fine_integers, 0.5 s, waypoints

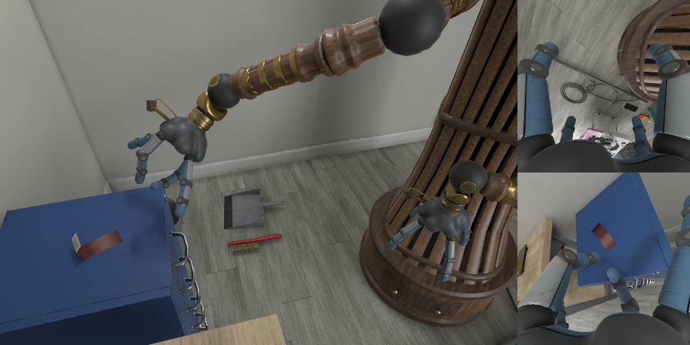R 824 -721 911, 74 -32 -59, -54 24 -81, 26, tips 0 -23 179, 146 0 157, 0 23 179, -146 0 157. L 401 -73 616, -1 -3 -100, -82 -57 2, 195, tips 0 110 179, 110 0 179, 0 -110 179, -110 0 179. Camera 1208 -170 1502, -62 -39 -68, -52 85 -1
82358,-72067,91092,-13255,20353,-10333,2594,0,-2266,17925,14571,2,15728,-5,2287,17896,-14573,1,15727,40127,-7270,61629,27588,-14368,126,19540,0,10974,17884,10984,0,17878,-2,-10977,17882,-10985,1,17878

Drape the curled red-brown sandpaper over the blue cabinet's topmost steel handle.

82374,-72077,91039,-13260,20362,-10324,2570,0,-2249,17918,14580,2,15719,-4,2297,17932,-14581,1,15717,40121,-7217,49358,27587,-14369,142,19540,0,10974,17884,10984,0,17878,-2,-10977,17882,-10985,1,17878
